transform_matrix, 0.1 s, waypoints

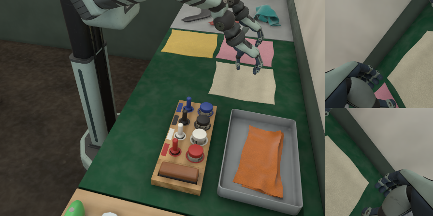R 617 -123 130, 4 -1 -100, 100 1 4, 44, tips 12 11 105, 17 67 106, 3 68 105, -11 68 102. L 617 70 129, 4 1 -100, -100 -2 -4, 43, tips 12 -12 104, 17 -68 106, 3 -68 105, -10 -68 102. Base. Camera 571 -1021 681, -22 72 -66, 96 29 -1
right matrix: -0.007 0.999 0.041 0.617 1.000 0.007 -0.008 -0.123 -0.008 0.041 -0.999 0.130; gripper: 0.044; thumb: 0.012 0.011 0.105; index: 0.017 0.067 0.106; middle: 0.003 0.068 0.105; ring: -0.011 0.068 0.102
left matrix: 0.025 -0.999 0.040 0.617 -1.000 -0.024 0.007 0.070 -0.006 -0.040 -0.999 0.129; gripper: 0.043; thumb: 0.012 -0.012 0.104; index: 0.017 -0.068 0.106; middle: 0.003 -0.068 0.105; ring: -0.010 -0.068 0.102
base: 0.000 0.000 0.000

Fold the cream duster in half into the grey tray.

right matrix: -0.007 0.999 0.038 0.617 1.000 0.007 0.000 -0.123 0.000 0.038 -0.999 0.124; gripper: 0.056; thumb: 0.012 0.004 0.105; index: 0.017 0.074 0.106; middle: 0.003 0.075 0.105; ring: -0.011 0.075 0.102
left matrix: 0.025 -0.999 0.035 0.616 -1.000 -0.025 0.004 0.071 -0.003 -0.035 -0.999 0.124; gripper: 0.055; thumb: 0.012 -0.004 0.104; index: 0.017 -0.074 0.106; middle: 0.003 -0.074 0.105; ring: -0.010 -0.075 0.102
base: 0.000 0.001 0.000
